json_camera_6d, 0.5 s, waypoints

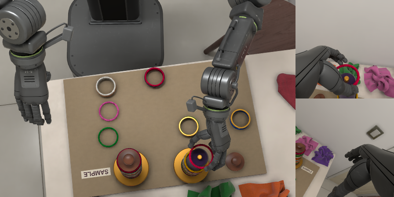R -212 -2 930, -1 25 97, 2 97 -25, 81, tips 13 -10 103, 18 89 104, 3 90 105, -11 90 102, -24 88 86. L 133 144 1119, -48 60 65, -60 -76 26, 58, tips 13 -6 105, 20 -75 106, 5 -78 105, -9 -35 50, -18 -34 45. Camera 1370, 1 -25 -97
{"right": {"position": [-0.212, -0.002, 0.930], "rotation": [1.000, -0.014, 0.013, 0.017, 0.968, -0.248], "gripper": 0.081, "thumb": [0.013, -0.010, 0.103], "index": [0.018, 0.089, 0.104], "middle": [0.003, 0.090, 0.105], "ring": [-0.011, 0.090, 0.102], "little": [-0.024, 0.088, 0.086]}, "left": {"position": [0.133, 0.144, 1.119], "rotation": [-0.642, 0.266, -0.719, -0.601, -0.757, 0.256], "gripper": 0.058, "thumb": [0.013, -0.006, 0.105], "index": [0.020, -0.075, 0.106], "middle": [0.005, -0.078, 0.105], "ring": [-0.009, -0.035, 0.050], "little": [-0.018, -0.034, 0.045]}}

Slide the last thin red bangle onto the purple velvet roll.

{"right": {"position": [-0.212, -0.002, 0.930], "rotation": [1.000, -0.014, 0.012, 0.017, 0.968, -0.250], "gripper": 0.081, "thumb": [0.013, -0.010, 0.103], "index": [0.018, 0.089, 0.104], "middle": [0.003, 0.090, 0.105], "ring": [-0.011, 0.090, 0.102], "little": [-0.024, 0.088, 0.086]}, "left": {"position": [0.129, 0.155, 1.158], "rotation": [-0.642, 0.266, -0.719, -0.600, -0.758, 0.256], "gripper": 0.043, "thumb": [0.013, -0.012, 0.104], "index": [0.020, -0.075, 0.106], "middle": [0.005, -0.072, 0.105], "ring": [-0.009, -0.035, 0.050], "little": [-0.018, -0.034, 0.045]}}
